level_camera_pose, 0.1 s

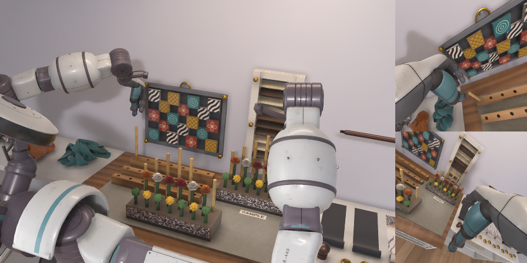R 273 490 996, 0 100 0, 36 0 93, 119, tips 21 -14 152, 30 130 154, 6 130 155. L -227 570 1615, 0 100 0, -20 0 -98, 26, tips 22 -35 153, 33 -81 154, 9 -81 155. Base. Camera 860, 2 38 93, 100 -5 0
R568623499500600500536500593119t500500500i500500500m500500500 L443643654500600500480500402026t500500500i500500500m500500500 B500500500

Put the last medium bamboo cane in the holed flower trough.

L443645654500600500480500402026i500501500
